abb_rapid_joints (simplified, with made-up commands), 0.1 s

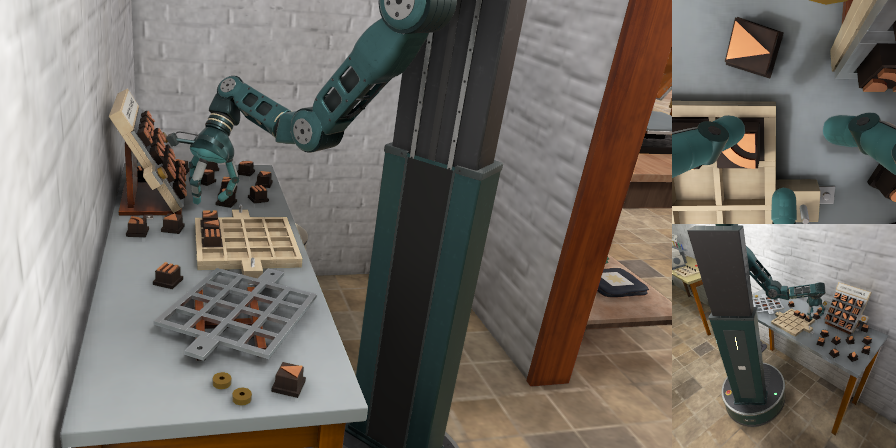R joints 94 31 71 44 -109 74, 134 -467 82, 9 -11 -99, -93 -36 -4, 61, tips 0 -39 152, 34 19 152, -34 19 152. Torso joints 733. Base. Camera 1059 562 637, -75 -52 -41, -60 79 9
MoveAbsJ [94.0,30.6,70.5,44.0,-109.2,74.0], v10, fine, tool0;
g_MoveTo 61.0;
Set_thumb [0.0,-38.8,152.4];
Set_index [33.6,19.4,152.3];
Set_middle [-33.6,19.4,152.2];
Set_torso [732.9];
Set_base [0.0,0.0,0.0];

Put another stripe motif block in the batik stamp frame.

MoveAbsJ [94.6,35.5,62.8,38.0,-110.1,62.0], v400, fine, tool0;
Set_thumb [0.0,-38.5,152.4];
Set_index [33.5,19.7,152.3];
Set_middle [-33.6,19.8,152.1];
Set_base [0.3,0.0,0.0];
